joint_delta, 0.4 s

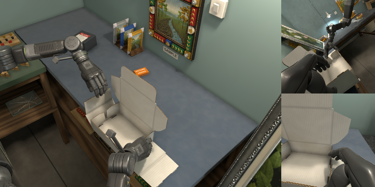R joints 21 38 -34 117 31 -58 64, 465 -110 70, 10 57 -82, 99 -11 5, 96, tips 15 -11 123, 22 106 124, 3 110 125, -13 107 121, -28 104 102. L joints 64 50 -60 87 122 -69 -66, 471 161 167, -1 -32 -95, 2 95 -32, 57, tips 15 -11 125, 21 -82 125, 4 -83 125, -12 -83 122, -28 -86 109. Torso joints 305. Base. Camera 131 -576 928, 45 55 -70, 78 -63 0

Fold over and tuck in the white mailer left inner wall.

R502500499493508501497490t501503501i495508496m503485502r500500500l500500500 L399514538400600471314499t500499500i499501500m500499500r500500500l500500500 T501 B500500500
